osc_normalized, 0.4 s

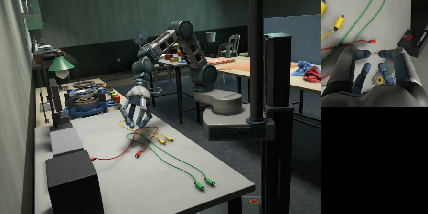R 430 331 110, 3 64 -77, 73 51 46, 37, tips 0 -28 158, 28 0 157, 0 28 157, -28 0 157. Base. Camera 61 1387 502, 23 -93 -29, -97 -21 -10

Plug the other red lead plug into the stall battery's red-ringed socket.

[-0.044, 0.133, -0.130, 0.112, -0.004, 0.014, 0.54, 0.000, 0.000, 0.000, 0.000, 0.000, 0.000, 0.000, 0.000, 0.000, 0.000, 0.000, 0.000, 0.000, 0.000, 0.000]
